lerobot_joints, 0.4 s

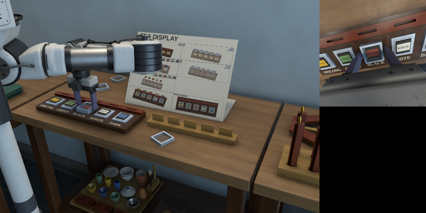R joints 51 88 -101 137 80 -84 79, 546 99 844, 0 0 -100, 15 -99 0, 66. Torso joints 652. Base. Camera -128 -781 1377, 70 54 -46, 59 -80 -4
{"j1.pos": 50.7, "j2.pos": 87.8, "j3.pos": -101.4, "j4.pos": 137.3, "j5.pos": 80.0, "j6.pos": -83.9, "j7.pos": 79.0, "grip.pos": 60, "t1.pos": 652.0, "forward.pos": 0.0, "left.pos": 0.0, "turn_left.pos": 0.0}

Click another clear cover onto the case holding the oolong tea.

{"j1.pos": 49.9, "j2.pos": 88.7, "j3.pos": -98.1, "j4.pos": 136.3, "j5.pos": 83.1, "j6.pos": -85.2, "j7.pos": 78.9, "grip.pos": 60, "t1.pos": 652.1, "forward.pos": -0.1, "left.pos": 0.1, "turn_left.pos": 0.0}
